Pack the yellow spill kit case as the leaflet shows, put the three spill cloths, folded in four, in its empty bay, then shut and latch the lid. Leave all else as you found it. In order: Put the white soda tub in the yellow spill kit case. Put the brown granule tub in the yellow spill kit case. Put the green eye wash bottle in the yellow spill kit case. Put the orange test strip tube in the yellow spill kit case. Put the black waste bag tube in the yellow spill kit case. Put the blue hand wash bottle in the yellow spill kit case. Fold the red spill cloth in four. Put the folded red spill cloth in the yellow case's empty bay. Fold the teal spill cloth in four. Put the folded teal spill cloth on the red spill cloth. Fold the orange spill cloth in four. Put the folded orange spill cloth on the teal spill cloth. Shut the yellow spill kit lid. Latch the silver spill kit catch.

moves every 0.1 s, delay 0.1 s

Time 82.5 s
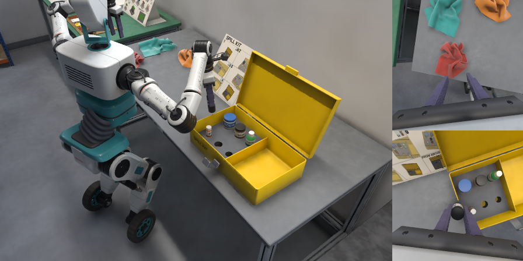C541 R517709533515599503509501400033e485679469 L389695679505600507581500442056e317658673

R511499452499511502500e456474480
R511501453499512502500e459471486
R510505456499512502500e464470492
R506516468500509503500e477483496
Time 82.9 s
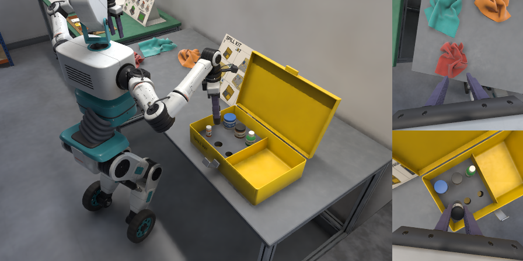C541 R522709512511599500491501400033e467668461 L389695679505600507581500442056e317657673

R502528481500505504500
R501534491500503504500
R500532497500502503500
R499523499
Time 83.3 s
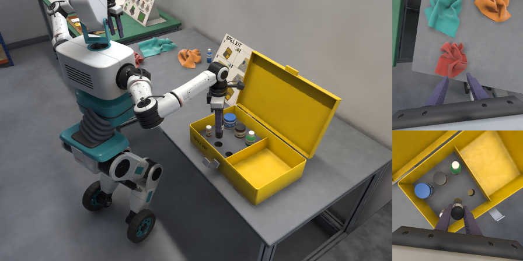C541 R524721502504600499481500402033e461665459 L389695679505600507581500442056e317657673

R499515500
R500507500
hold
hold
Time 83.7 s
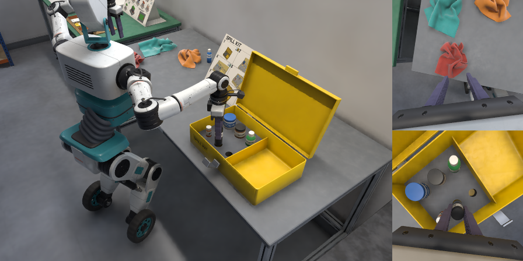C541 R524727502504600499481500402033e460666459 L389695679505600507581500442056e317657673

R500502500
R500506500
R500510501
R500512501
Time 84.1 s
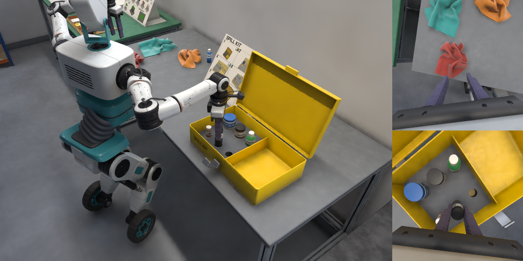C541 R524730502504600499481500402033e460666459 L389695679505600507581500442056e317657673

R500513500
R500513500
R500510500e501505500
R500506500
